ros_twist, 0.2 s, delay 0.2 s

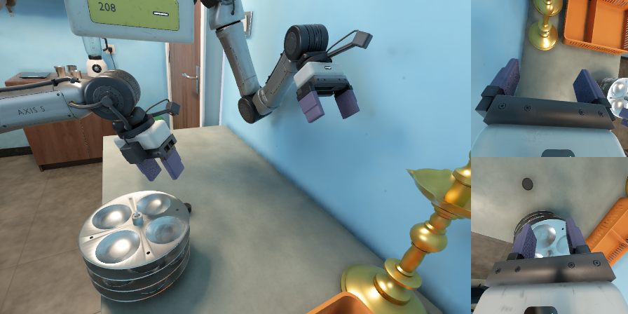R 381 -12 184, 10 39 -91, 68 65 35, 52. L 490 317 326, 72 0 -70, 0 -100 0, 94. Camera 793 -79 448, -76 44 -48, 45 89 9

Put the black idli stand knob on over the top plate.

right_twist: {linear: {x: -0.067, y: 0.096, z: -0.014}, angular: {x: -0.50, y: -0.22, z: 1.20}}
right_gripper: {position: 0.052}
left_twist: {linear: {x: 0.000, y: 0.000, z: 0.000}, angular: {x: 0.00, y: 0.00, z: 0.00}}
left_gripper: {position: 0.094}
